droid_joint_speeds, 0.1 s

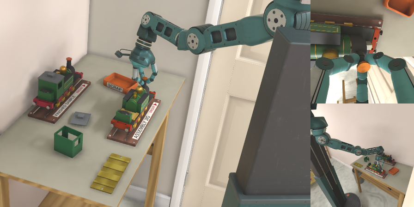R joints -31 51 37 24 -93 79, 549 285 137, 18 -20 -96, 65 -71 27, 11, tips 0 -14 152, 12 7 152, -12 7 152. Torso joints 833. Base. Camera -1016 559 1013, 83 -18 -52, -13 -98 12

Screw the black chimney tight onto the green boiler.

[0.01, -0.09, 0.18, 0.03, 0.35, 0.86, 1.00, 0.000, 0.000, 0.000, 0.000, 0.000, 0.000, 0.000, 0.000, 0.000, 0.000, 0.000, 0.000, 0.00]
